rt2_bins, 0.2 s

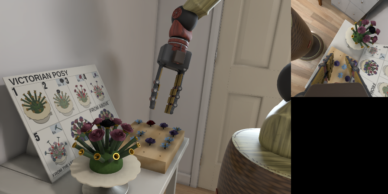R 397 -41 195, 15 32 -93, 92 30 25, 42. Base. Camera 368 641 390, 11 -96 -25, -99 -14 7

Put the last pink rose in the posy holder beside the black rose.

0 115 94 114 129 145 106 174 128 128 128
